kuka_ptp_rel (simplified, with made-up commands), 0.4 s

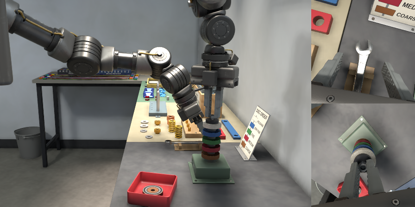R joints 97 2 -114 65 -72 16 -56, 610 -83 169, 0 0 -100, 50 -87 0, 14. L joints 58 7 -53 49 -51 -38 -116, 720 69 47, 43 -25 -87, -50 -87 0, 67. Torso joints 711. Base. Camera 69 -689 384, 50 83 -23, 86 -52 1

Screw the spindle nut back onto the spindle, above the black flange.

R: PTP_REL {A1 0.02, A2 -0.02, A3 -0.20, A4 -0.10, A5 0.20, A6 0.22, A7 48.87}
R: GRIP(0.0)
L: PTP_REL {A1 0.00, A2 -0.02, A3 0.00, A4 -0.09, A5 0.05, A6 0.05, A7 -0.07}
